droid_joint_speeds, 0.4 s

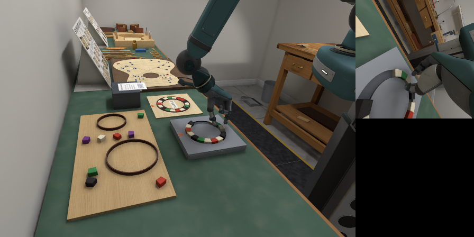R joints -18 59 97 67 151, 404 115 53, -23 23 -94, -76 -66 2, 16, tips 16 24 124, 16 67 126, 7 44 66. Torso joints 778. Base. Camera 376 766 429, 23 -83 -51, -95 -31 6

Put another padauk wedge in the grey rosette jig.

[0.05, -0.17, -0.01, -0.37, -1.23, 0.84, -0.001, 0.007, -0.001, 0.000, 0.000, 0.000, 0.000, -0.001, 0.006, 0.000, 0.000, 0.000, 0.000]
